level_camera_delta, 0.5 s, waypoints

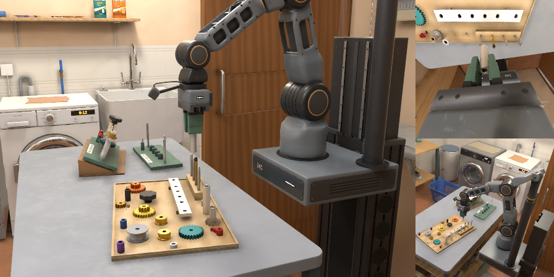R -38 242 1086, 0 100 -1, -37 1 93, 17. Base. Camera 439, 0 24 97, 100 0 0

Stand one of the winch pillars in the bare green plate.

R435495677501500500483 B500500500
